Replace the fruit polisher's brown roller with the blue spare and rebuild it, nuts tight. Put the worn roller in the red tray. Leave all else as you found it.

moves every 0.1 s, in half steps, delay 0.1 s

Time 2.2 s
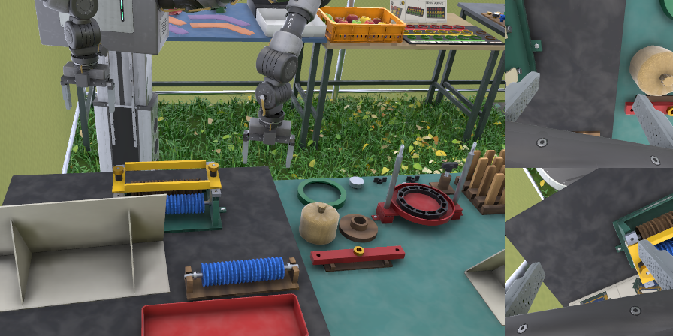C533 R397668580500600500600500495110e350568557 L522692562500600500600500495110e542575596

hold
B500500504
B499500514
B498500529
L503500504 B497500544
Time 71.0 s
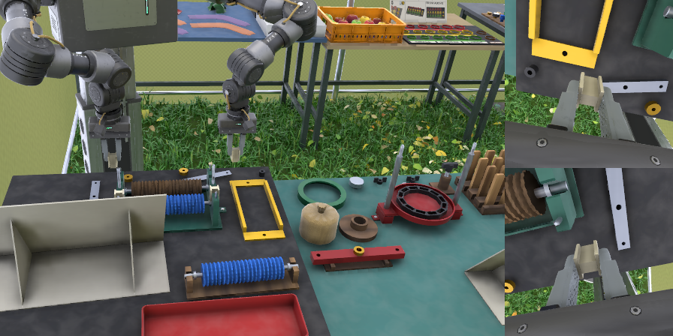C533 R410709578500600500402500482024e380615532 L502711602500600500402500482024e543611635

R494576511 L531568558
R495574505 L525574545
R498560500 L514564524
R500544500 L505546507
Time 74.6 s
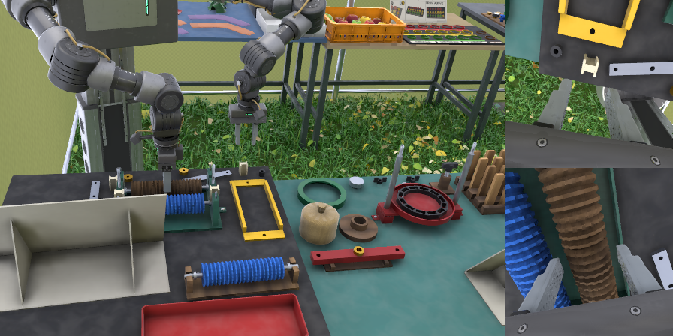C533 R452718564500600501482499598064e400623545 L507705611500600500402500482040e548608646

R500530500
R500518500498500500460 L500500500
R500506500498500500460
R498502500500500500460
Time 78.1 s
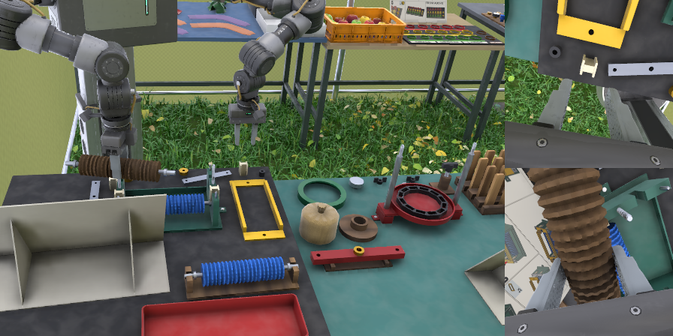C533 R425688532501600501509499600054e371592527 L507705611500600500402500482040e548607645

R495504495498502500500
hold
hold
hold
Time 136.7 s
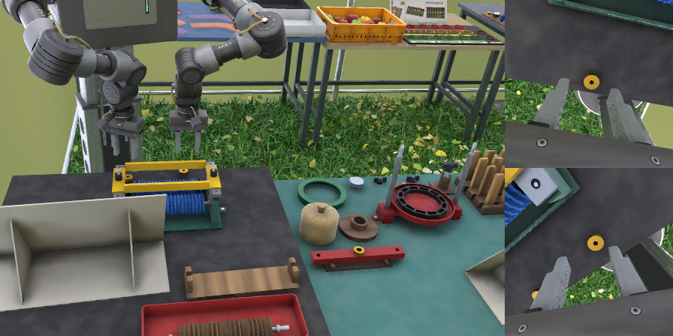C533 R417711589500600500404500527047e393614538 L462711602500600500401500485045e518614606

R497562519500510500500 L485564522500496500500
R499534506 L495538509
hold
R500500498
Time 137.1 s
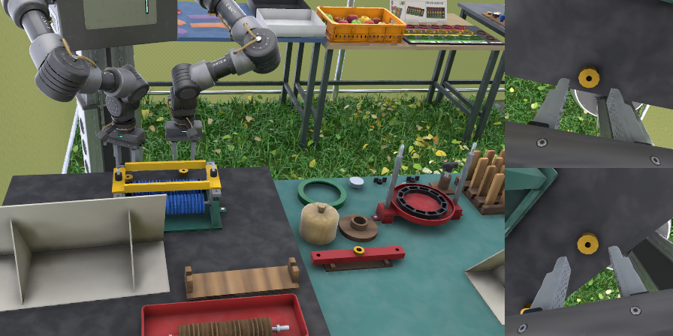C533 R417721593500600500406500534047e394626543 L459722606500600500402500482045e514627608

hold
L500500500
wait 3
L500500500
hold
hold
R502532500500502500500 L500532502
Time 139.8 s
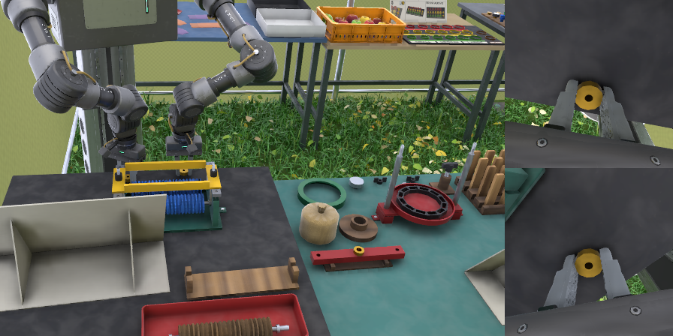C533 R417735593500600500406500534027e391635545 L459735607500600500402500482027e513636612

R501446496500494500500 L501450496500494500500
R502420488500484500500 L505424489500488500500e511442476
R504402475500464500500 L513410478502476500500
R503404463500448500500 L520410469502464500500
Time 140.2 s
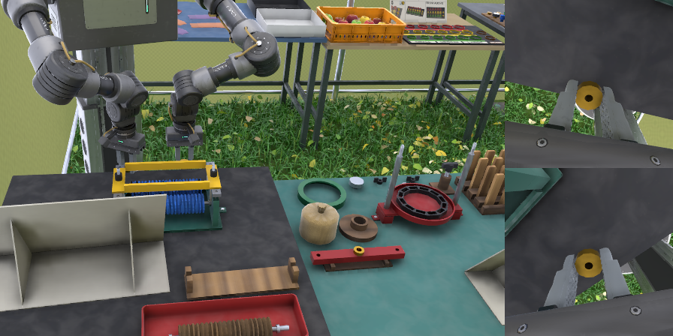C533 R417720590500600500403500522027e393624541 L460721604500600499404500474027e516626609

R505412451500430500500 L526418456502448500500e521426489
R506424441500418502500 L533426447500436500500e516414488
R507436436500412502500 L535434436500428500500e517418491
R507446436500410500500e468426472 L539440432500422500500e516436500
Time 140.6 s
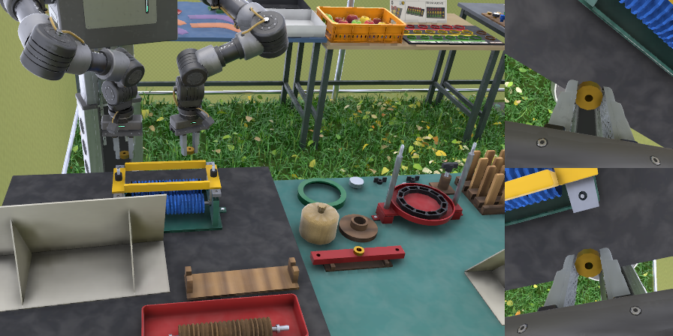C533 R418704579500600500405500468027e389606534 L466706594500600500423500436027e519610607

R507456436500410500500e466436477 L542448429500418500500e515456506
R509460434500408500500e465444481 L544454427500416500500e513464506
R509464436500408500500e465452483 L542462427500416500500e504466499
R507466434500410498500e466454487 L542464427500416500500e497460494
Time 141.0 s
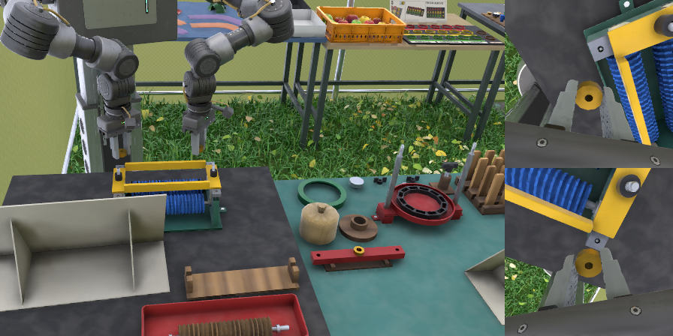C533 R420695566500600500443500418027e382594530 L475696579500600500472500404027e522602607

R507468434500408498500e468456488 L544466427500416500500e495464491
R507474436500410500500e475460492 L542470429498418500500e495480491
R508484440500412500500e481470495 L539482434498424498500e490492489
R506496447500422500500 L533498447500434498500e481492482
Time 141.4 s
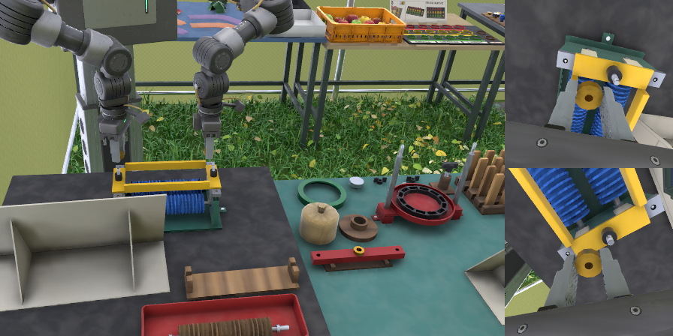C533 R421690554500600500496500400027e377588529 L482690566500600500523500403027e521597606

R503508467500452500500 L521510467500460500500e486494484
R500514486500482500500 L508512487
L502510500
hold
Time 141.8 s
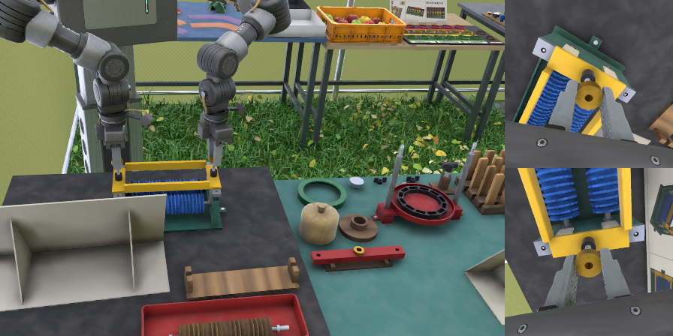C533 R421692548500600500524500403027e376587529 L486693560500600500546500411027e518597604

hold
L498500500500500500500
R500500500 L498500500
R500502500500498500500 L498500500
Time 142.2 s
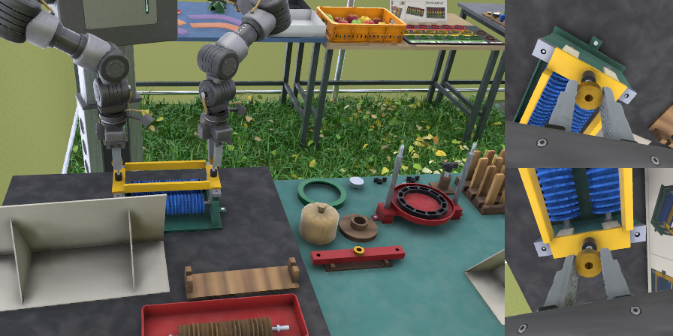C533 R421692549500600500524500403027e376587529 L486693560500600500546500411027e518597604

R500504502 L498502500
R500508502 L498506500500498500500
R500510502 L500508502
R500510500 L500510502
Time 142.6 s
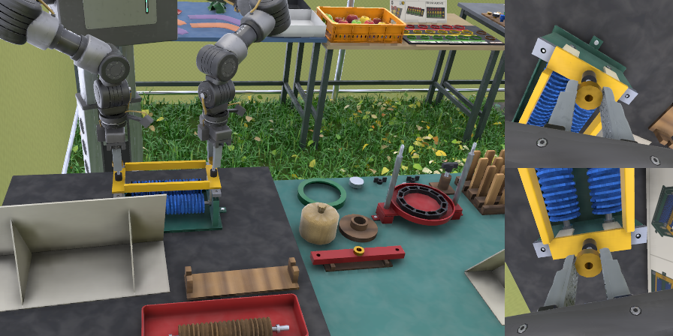C533 R421694549500600500525500403027e376588529 L485694560500600500547500411027e518598604

R500510500 L500510500
R500510500 L500510500
R500510500 L500510500
R500510500 L500510500
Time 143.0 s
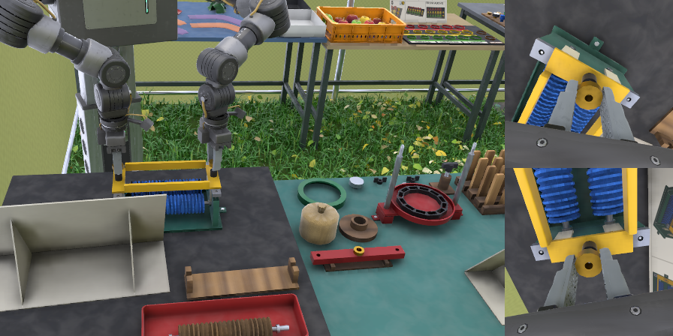C533 R421696549500600500525500403027e377590529 L485696560500600500547500411027e517599604

R500510500 L500510500
R500508500 L500508500
hold
hold
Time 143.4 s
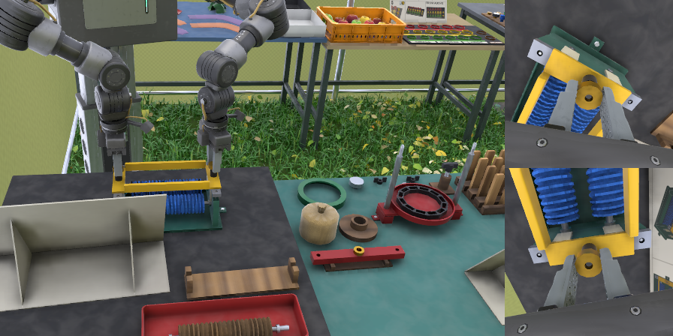C533 R421697548500600500525500403027e377591529 L485697560500600500547500411027e517600604

R500504500500544500500 L500502500500546500500
R498504500500590500500 L500502500500592500500
R498504500500614500500 L500502500500614500500e491474493
R498504500500616500500 L500502500500616500500
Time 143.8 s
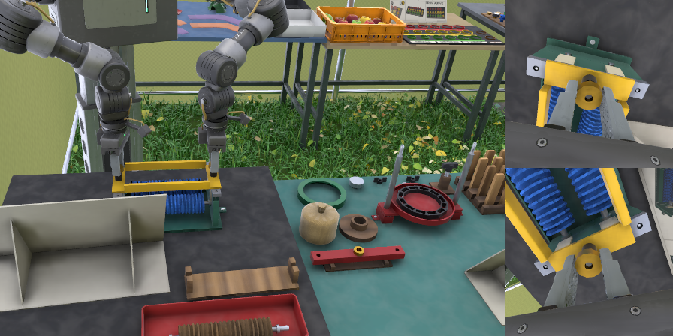C533 R421697548500600500477500403027e375594528 L485697560500600500498500400027e516597603

R500504500500616500500e492520497 L500502500498616500500
R500504500500616500500 L500502500498614500500
R500504500500618500500 L500502500500616500500e486468490
R500504500500618500500 L500502500500616500500e491478493
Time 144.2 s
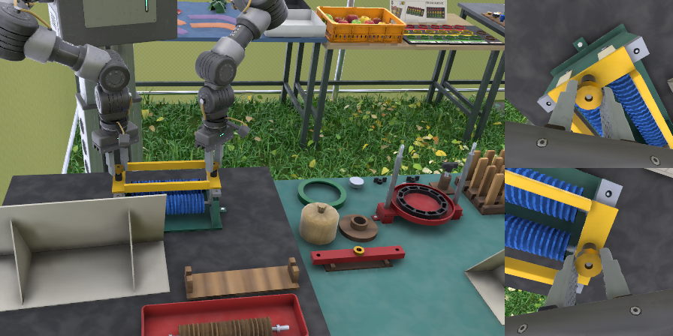C533 R421697549500600500419500442027e374597527 L485697560500600500433500426027e514593601

R498504500500618500500 L500502500500616500500e498490498
R498504500500616500500 L500502500500614500500e502504502
R498504500500616500500e494516499 L500502500500614500500
R498504500500618500500 L500502500500616500500e504502501
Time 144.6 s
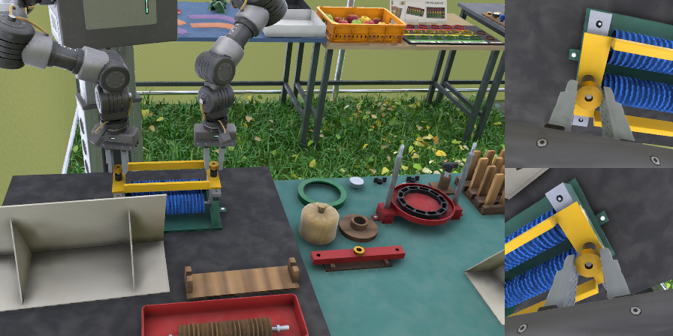C533 R421697549500600500402500519027e372601527 L485697560500600500400500497027e513590600

R498504500502618500500 L500502500500616500500e507506503
R498504500502616500500e500502500 L500502500500614500500
R498504500500616500500 L500502500500614500500e504500501
R498504500500618500500 L500504500500616500500e504504501
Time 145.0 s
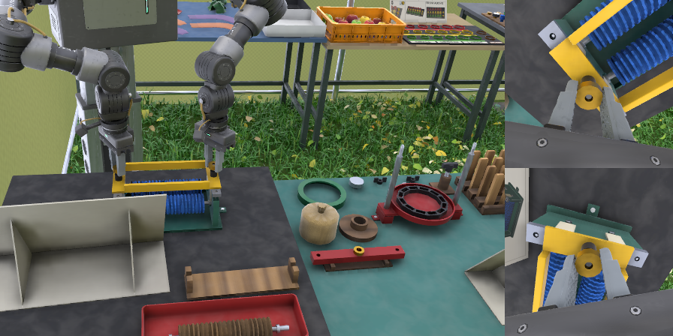C533 R421697548500600500446500584027e371603527 L485698560500600500429500571027e512590600

R498504500502618500500e500502500 L500502500500616500500e504504501
R498504500502616500500 L500504500500616500500
R498504500500616500500e498510500 L500504500500616500500
R498504500502610500500 L500504500500608500500
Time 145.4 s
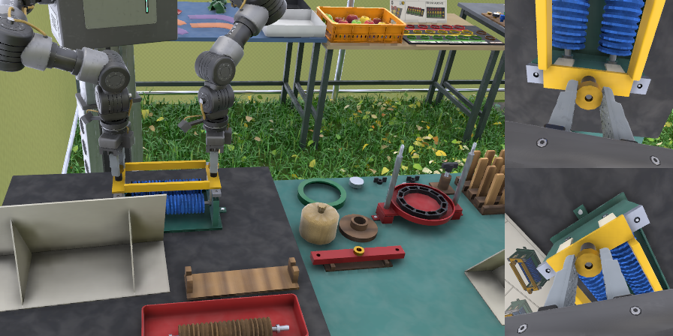C533 R421697548500600500525500597027e371603527 L485698560500600500503500600027e512590600

R498504500502572500500 L500502500500570500500
R498504500500528502515 L500504500500528500514
R498504500500506502511 L500504500500506500511
hold
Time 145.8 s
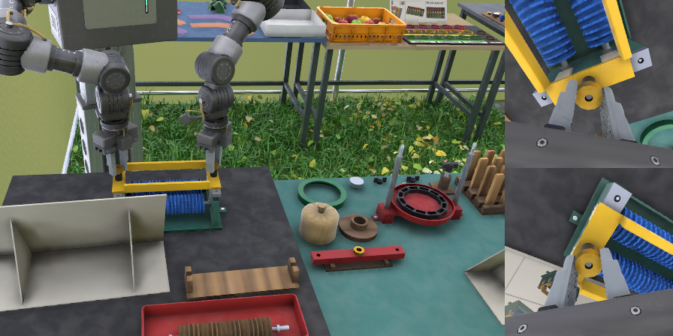C533 R421698549500600500562501578037e371605527 L485698560500600500544500590028e510586599

R500502500
R500500500502492500500 L500498500500492500500
R500498502502456500500 L500498500500456500500
R500498502500416498500e504482499 L500498502500416500500
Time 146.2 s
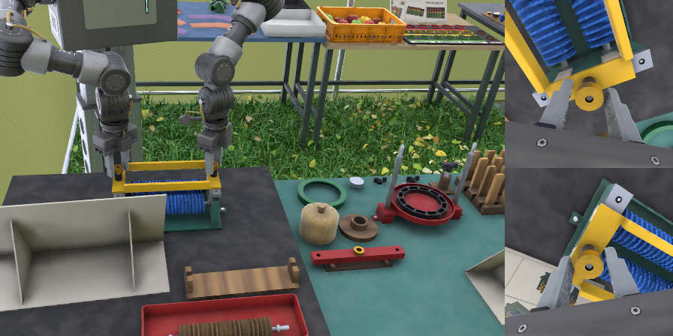C533 R421698548500600501559500581038e370605527 L485698560500600500540500592038e510587599

R500500500500394498500 L500500500500394500500
R500500500500390500500 L502500500500388500500
R500500500500388500500 L500500500500388500500
R500500500500388500500e512474502 L500500500500388500500
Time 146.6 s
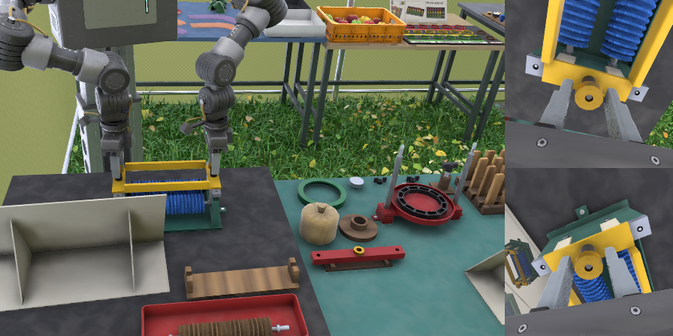C533 R421698549500600500490500599038e371602527 L485698560500600500468500595038e513591601

R500500500500388500500 L500500500500388500500
R500498502500390500500 L500500500500390500500
R500498500500388498500 L500500502500390500500
R500500500500390498500 L500500500500390500500
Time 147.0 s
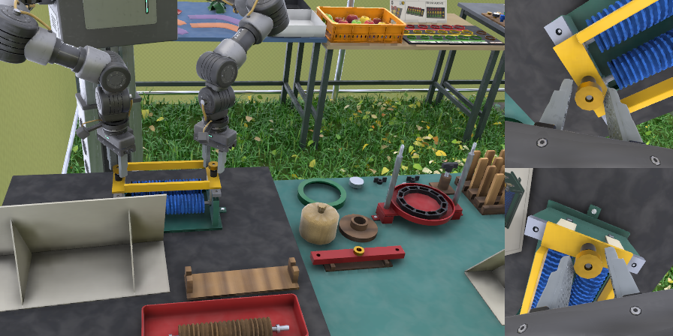C533 R421698549500600500416500554038e374597527 L485698560499600500406499535038e517599603

R498500498500390500500e510476503 L498502500500390500500
R500500500500390500500 L500500500500388498500
R500500500500390500500 L500500502500390500500
R500500502500390500500 L500500502500390500500e503518504
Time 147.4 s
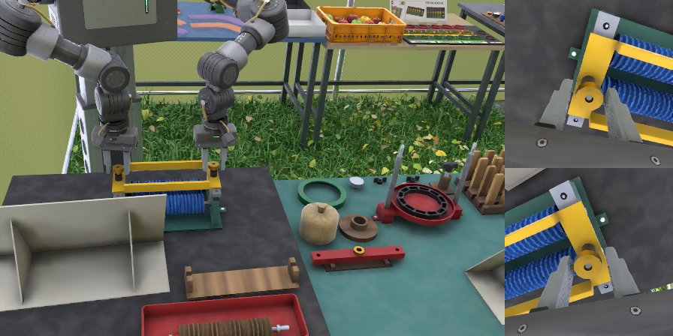C533 R421698549500600500401500490038e375594528 L485698560500600500405500468038e518603604

R500498500500388500500 L500500500500388500500e500504500
R500500500500390500500 L500500498500390500500e498502498
R498500500500390500500e498500500 L498500500500390500500e498494498
R500500500500390498500 L498500500500390500500
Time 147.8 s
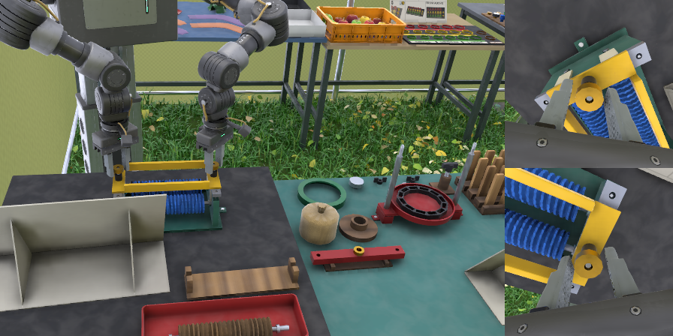C533 R421698549499600500437500422038e378590529 L485698560500600500456500410038e518605605

R498500500502390500500e493506497 L500500500500390500500e497500496
R500498500500388500500 L500500500500390500500e500498500
R500500502500388500500 L500500500500388502500e500494498
R502500502500390500500e498504498 L500500502500390502500e500500498
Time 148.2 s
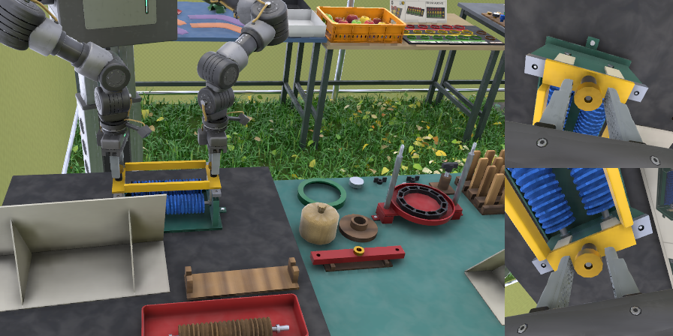C533 R421698549500600500520500402038e378589529 L485698560500600500541500409038e518605605

R500498500500388500500 L502498502500388500500
R498500498500388500500e496504499 L500500500500388500500e500502502
R500500500500390500500e498504498 L498500498500390500500e498498498
R500502500502390500500 L498500500500390500500e498492498
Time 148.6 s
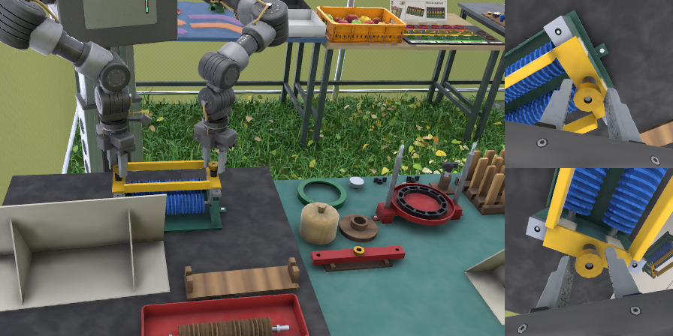C533 R421698548500600500584500445038e377590529 L485698560500600500594500465038e518605605

R500502500502390500500 L500500502500390500500
R500498500500394500500 L500498500500394502500
R500500502500432500500 L500500502500432502500
hold
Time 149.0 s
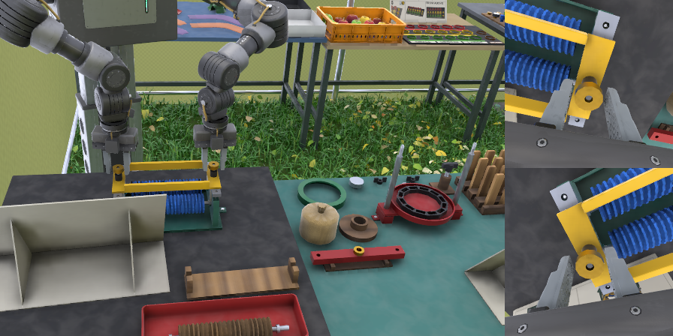C533 R421698549500600500600500506038e379589529 L485698560500600500596500528038e518607605

R500500500500496500500 L500500500500496500500
R498500498500500500462 L498500498500500500462
hold
hold
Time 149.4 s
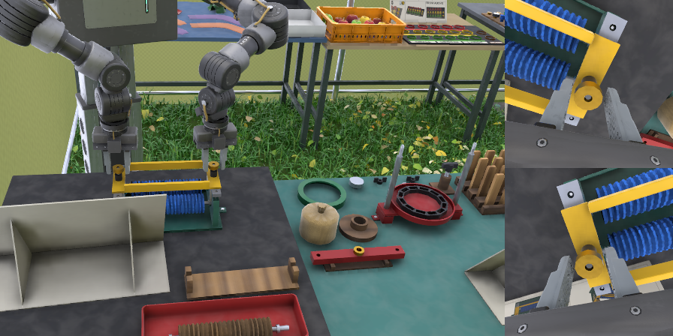C533 R421698548500600500599500512033e379588530 L485698560500600500594500533037e519608606

L500500502
hold
hold
R498500500500544500500 L500500502500544500500e497482492
R498500500500588500500 L500500502500588500500
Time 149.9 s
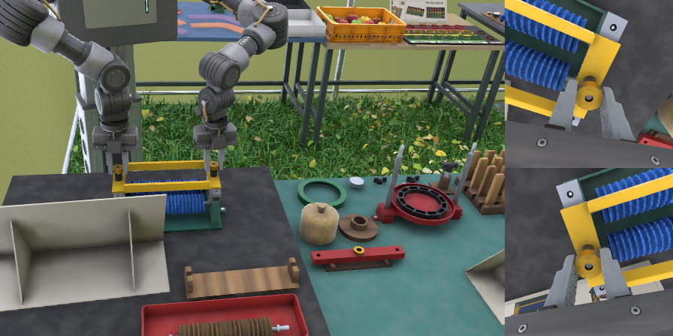C533 R421698548500600501599500511027e379588529 L485698560500600500594500533027e519608606

R498500500500610500500 L500500502500610498500
R498500500500612500500 L500500502500612498500
R498500500500612500500 L500500502500612500500
R498500500500612502500 L502500502500612498500e493472493
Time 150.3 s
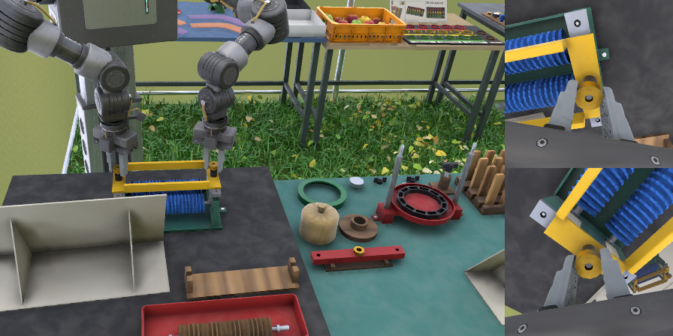C533 R421698548500600500584500446027e376592528 L485698560500600500594500467027e518603604

R498500500500612502500 L502500502500612498500
R498500500500610502500e496514499 L502500502500612498500
R498500500500612502500 L502500502500612498500
R498500500500612502500 L502500502500612500500
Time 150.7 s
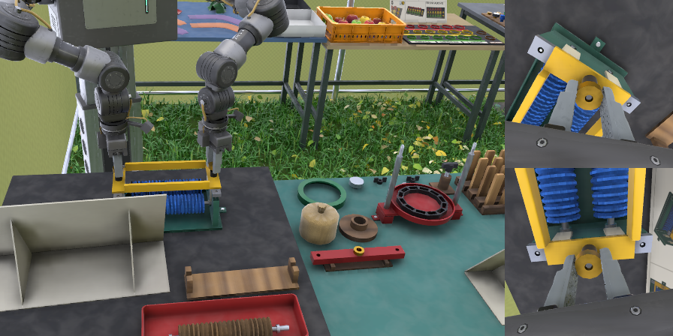C533 R421698548500600500522500402027e374596528 L485698560500600500543500410027e516598603

R498500500500612502500e498514498 L502500500498612500500e489472492
R498500500500612502500 L502500500498612498500
R498500500500612502500 L502500500498612498500
R498500500500610502500 L502500500498612500500e493486497
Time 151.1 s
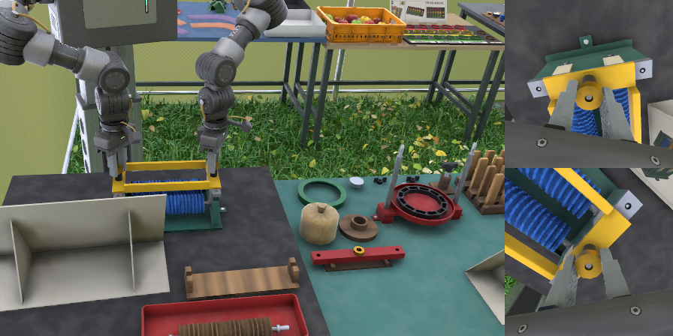C533 R421698549500600500438500421027e372601527 L485698560500600500458500409027e513591600

R498500500502612500500 L502500500498612500500e502498502
R498500500502610500500 L502500500498610500500e502500502
R498500500500612502500e500502500 L502500500498612500500e505506503
R498500500500612502500e502496500 L502500500498612500500
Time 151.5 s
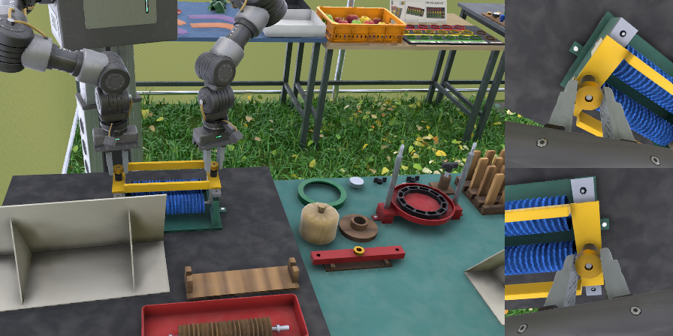C533 R421698549500600500402500478027e371604527 L485698560500600500410500457027e512590600

R498500500500612500500 L502500500498612500500e505502503
R498500500500610500500e500500500 L502500500498612500500e502502502
R498500500502612500500e502494500 L500500500500612500500e504504501
R498500500502610500500 L500500500500610500500e504502501
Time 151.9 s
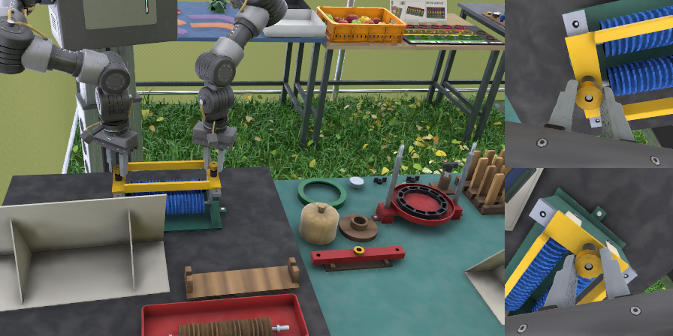C533 R421698549500600500421500561027e371603527 L485698560500600500410500543027e513590600

R498500500502612500500 L500500500500612500500e504500501
R498500500500612500500e500498500 L500500500500612500500e502502502
R498500500500612500500 L500502500500612500500
R498500500502610500500e498506500 L500502500500610500500e500500500
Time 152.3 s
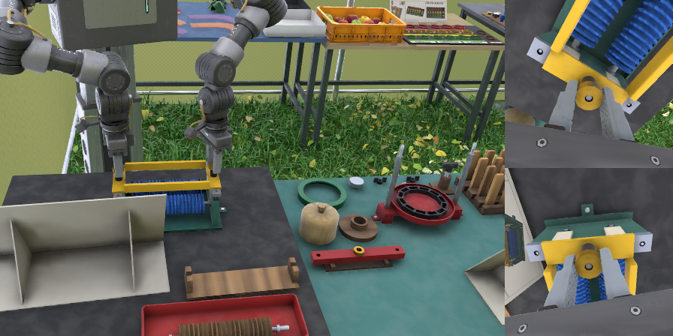C533 R421698548500600500479500598027e371604527 L485698560500600500458500591027e513591600

R498500500502612500500e500498500 L500502500500612500500
R498500500500604500500e502490500 L500502500500604500500
R498500500500568500500 L500500500500568500500
R498500500502528500515 L500500500500528500514
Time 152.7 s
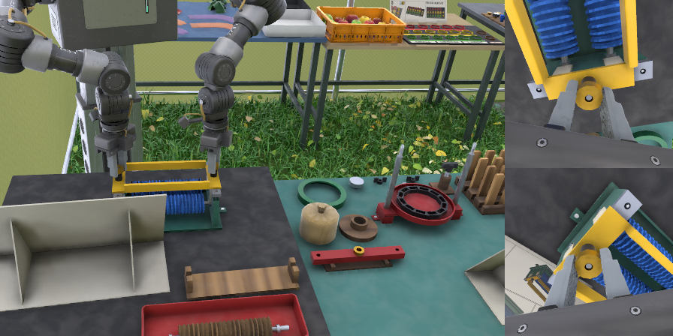C533 R421698548500600500553500585027e371603527 L485698560500600500532500595027e511589600

R498500500502504500511 L500500500500504500511
hold
hold
R500500502500492500500 L500500500500492500500
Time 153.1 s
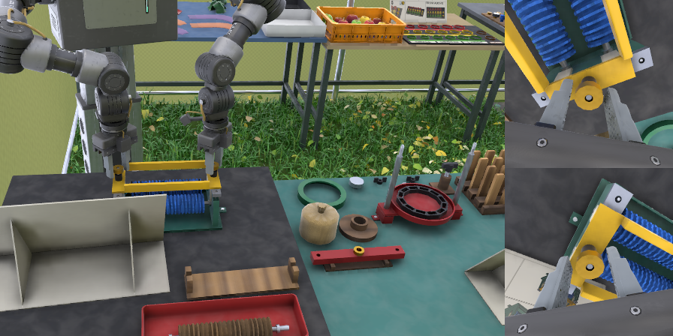C533 R421698548500600500562500578038e370604527 L485698560500600500543500590038e511588599

R500500502500456500500 L500500502500456500500
R502500502500416500500 L500500502500418500500
R502498500500394500500e508478501 L500500500500394500500
R500498500500388500500 L500500500500388500500
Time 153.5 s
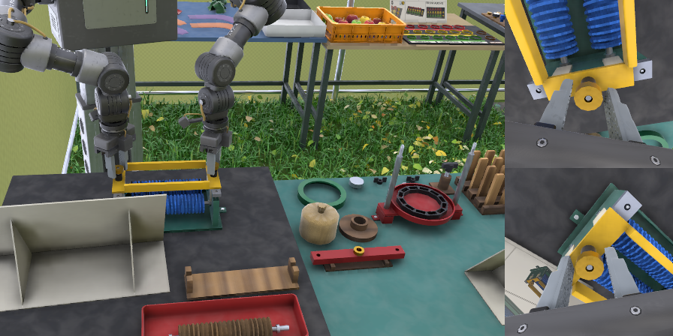C533 R421698549500600501538500593038e371603527 L485698560500600500516500599038e512590600

R500498500500388500500 L500500500500388500500
R500500502500390500500e510480503 L500500500500390500500
R500500500500390498500 L498500500500390500500
R500500500500388498500e510474503 L498500500500390500500
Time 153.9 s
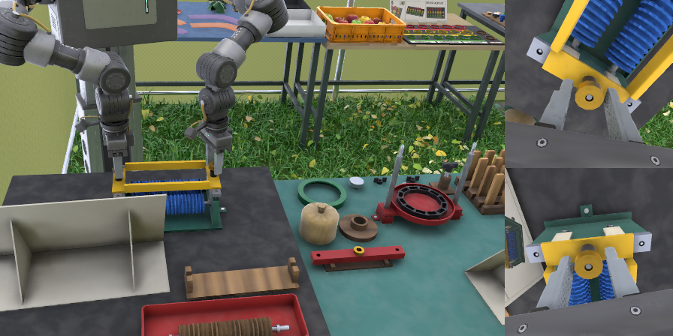C533 R421698549500600500461500592038e373598527 L485698560500600500442500581038e515596602

R500498500500388500500 L500498500500388500500
R500500500500390500500 L500500500500390500500
R498502500500390500500 L500502502500390500500
R500498500500388498500e511476505 L500500500500388500500
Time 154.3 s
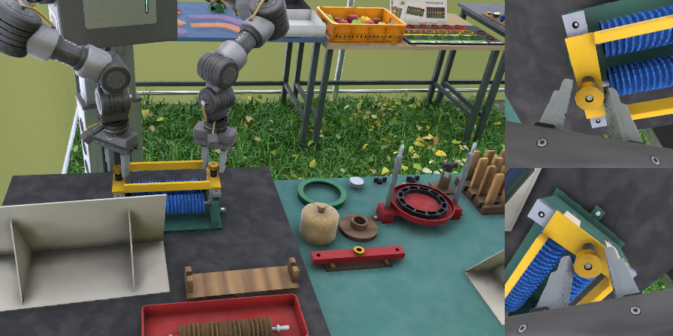C533 R421698549500600500407500538038e376594528 L485698560500600500401500516038e517602604

R500498500500388500500 L500500500500388500500
R500500500500390500500e502496502 L500500500500390500500e500504500
R500500500500390500500 L500502502500390500500
R500500500500390498500 L498498498500388500500e497496496
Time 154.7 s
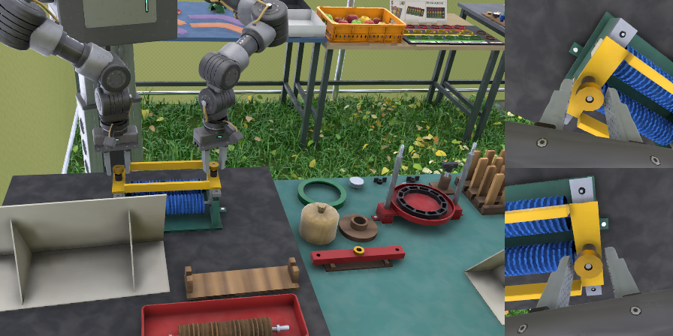C533 R421698549500600500412500452038e377591529 L486699560500600500425499434038e518606605

R500498500500390498500e496502499 L498500500500390500500
R498500502500388500500 L500500500500390500500e497492496
R498500500500388500500e502502502 L500502502502390500500
R502498500500388500500e500500500 L500496498500388500500e495494495
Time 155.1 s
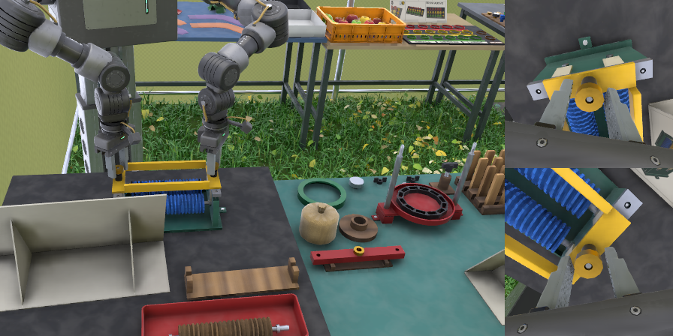C533 R421698549500600500472500404038e378590529 L485698560500600499493499400038e518605605

R498502500500390500500 L500500502500388500500e500502500
R500500500500388500500e496506499 L500500500500388500500e500496500
R500498500500388500500 L500500500500390502500e500500498
R498500502500390500500 L500500500500390500500e500504500
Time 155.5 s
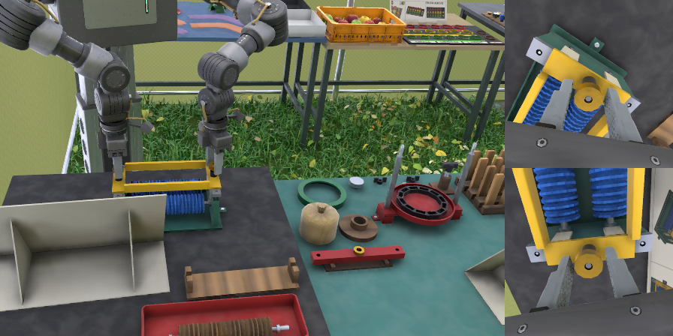C533 R421698548500600500539500408038e377591529 L485698560500600500559500419038e518605605

R500500500500388500500e500500500 L500498500500388500500e500500500
R500500500500390500500e493510497 L500500502500388500500e500500500
R500500500500390500500 L500500500500388500500e500496500
R500500500500396500500 L498500500500396500500
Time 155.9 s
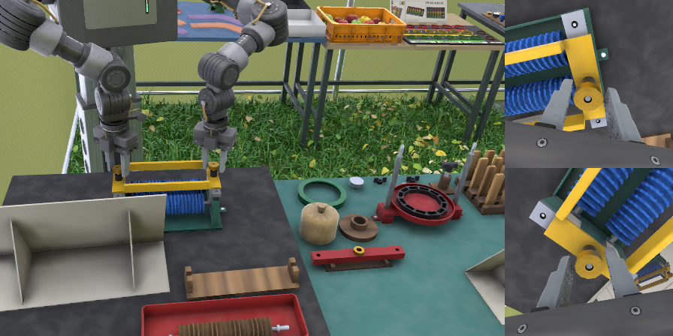C533 R421698549500600500593500462038e377591529 L486698560500600500599500484038e518605605

R500500500500432500500 L498498500500432500500
R500498500500472500500
hold
R500500500500500500462 L500500500500500500462
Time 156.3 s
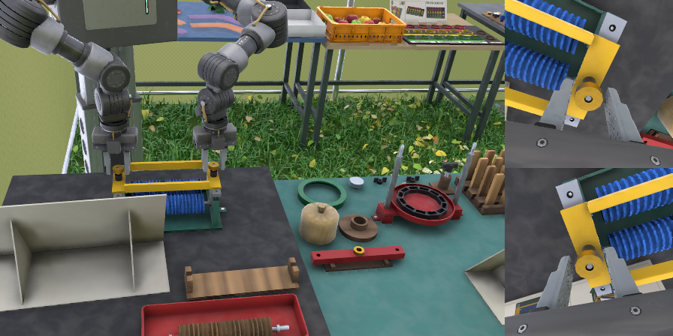C533 R421698549500600500599500511038e378589529 L485698560500600500594500533038e518607605

hold
hold
hold
hold
